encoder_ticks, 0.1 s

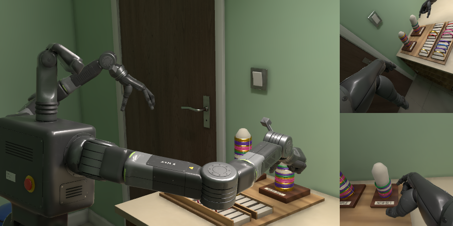R joints 73 69 -58 76 -94 42 -137, 640 -460 146, 36 53 -77, 87 -49 6, 51, tips 15 1 125, 15 91 126, 6 43 74, -10 41 65, -22 40 58. L joints 105 39 -66 84 92 -83 4, 565 153 295, 0 0 -100, -73 68 0, 96, tips 15 12 123, 21 -106 124, 4 -106 125, -13 -107 122, -28 -104 102. Torso joints 215. Base. Camera -743 -1186 691, 73 65 -22, 66 -75 -3
2883,2831,1385,2908,979,2531,492,51,15,1,125,15,91,126,6,43,74,-10,41,65,-22,40,58,3247,2495,1300,3005,3090,1105,2095,96,15,12,123,21,-106,124,4,-106,125,-13,-107,122,-28,-104,102,215,0,0,2048

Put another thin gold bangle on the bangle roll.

2909,2858,1349,3055,825,2610,617,51,15,1,125,15,92,126,6,43,74,-10,40,66,-22,40,58,3247,2495,1300,3003,3090,1105,2093,96,15,12,123,21,-106,124,4,-106,125,-13,-107,122,-28,-104,102,215,0,0,2048
